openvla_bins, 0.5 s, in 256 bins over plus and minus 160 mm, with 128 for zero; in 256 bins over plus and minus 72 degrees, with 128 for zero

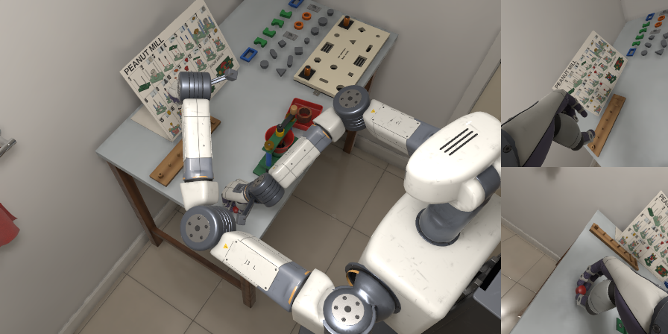R -46 128 1388, 3 53 85, -84 -45 31, 11, tips 15 32 124, 24 58 125, 6 57 125, -10 41 58, -21 40 52. L -158 -165 1245, 2 53 85, 44 76 -48, 15, tips 15 -25 125, 15 -68 125, 6 -43 74, -10 -40 66, -21 -40 59. Base. Camera 1268, -2 -53 -85

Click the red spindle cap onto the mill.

142 68 72 128 128 128 0 128 131 127 128 127 128 128 127 128 127 129 126 128 128 128 128 128 128 128 128 128 41 128 128 128 128 128 128 128 128 128 128 128 128 128 128 128 128 128 128
